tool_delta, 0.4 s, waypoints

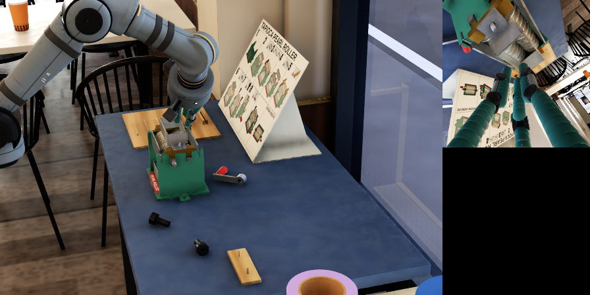R -116 701 1642, -16 75 64, -96 2 -27, 17. Base. Camera 880, -2 43 90, 100 4 0

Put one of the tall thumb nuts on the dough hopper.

R509521461504523447529 B500500500
